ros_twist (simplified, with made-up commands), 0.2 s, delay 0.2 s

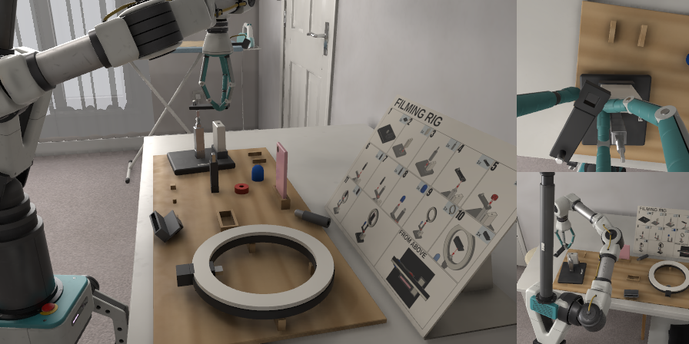R 555 216 163, 1 0 -100, -14 -99 0, 17, tips 0 -35 198, 3 3 199, -3 3 199. Base. Camera 707 -1001 476, -3 92 -39, 100 4 0

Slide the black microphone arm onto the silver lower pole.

twist: {linear: {x: -0.074, y: -0.101, z: -0.002}, angular: {x: 0.02, y: 0.00, z: 0.79}}
gripper: {position: 0.055}
thumb: {thumb_x: 0.000, thumb_y: 0.000, thumb_z: 0.000}
index: {index_x: 0.000, index_y: 0.000, index_z: 0.000}
middle: {middle_x: 0.000, middle_y: 0.000, middle_z: 0.000}
cmd_vel: {linear: {x: 0.000, y: 0.000}, angular: {z: 0.00}}
